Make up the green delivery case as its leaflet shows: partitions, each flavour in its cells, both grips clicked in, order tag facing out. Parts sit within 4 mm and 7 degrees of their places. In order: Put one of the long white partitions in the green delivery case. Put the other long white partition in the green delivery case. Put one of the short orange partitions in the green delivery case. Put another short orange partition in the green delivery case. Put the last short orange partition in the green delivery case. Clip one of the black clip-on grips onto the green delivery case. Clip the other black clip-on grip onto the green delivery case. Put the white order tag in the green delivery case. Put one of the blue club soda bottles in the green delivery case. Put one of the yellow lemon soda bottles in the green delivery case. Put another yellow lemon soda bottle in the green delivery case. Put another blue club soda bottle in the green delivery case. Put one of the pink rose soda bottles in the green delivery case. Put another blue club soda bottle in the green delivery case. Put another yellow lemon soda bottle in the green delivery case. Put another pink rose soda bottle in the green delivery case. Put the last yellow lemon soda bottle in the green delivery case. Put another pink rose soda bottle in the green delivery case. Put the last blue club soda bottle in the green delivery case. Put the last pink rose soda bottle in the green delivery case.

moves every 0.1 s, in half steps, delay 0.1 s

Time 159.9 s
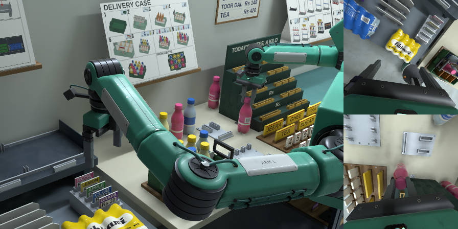C526 R596693690500600500416500554029e689634681 L468653498500600501547499588110e520622423

R489442469
R479434443e474478504
R468434422
R462438413
R461448407
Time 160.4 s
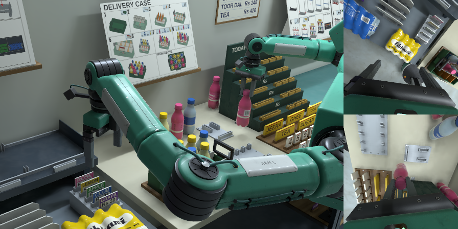C526 R589678675500600500416500554029e682630683 L468653498500600501547499588110e520622423

R459452405
R459454403
R459458401
R459462401e421464498
R459466401e418462494
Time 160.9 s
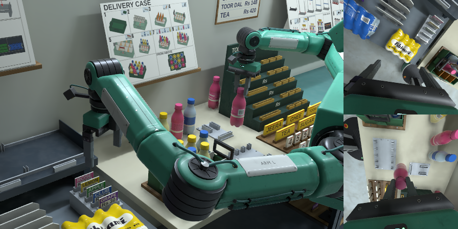C526 R576666647500600500416500555029e663623683 L468653498500600501547499588110e520622423

R458466399e409464488
R458470399e408466484
R456472399
R456474399500500502500
R456476399
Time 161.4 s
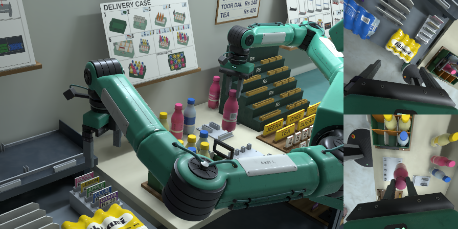C526 R564659619499600500416499554029e639613679 L468653498500600501547499588110e520622423

R456478399e405466458
R461488401e408470453
R463500406e414482454
R475522427e429500462
R484540450e450514475
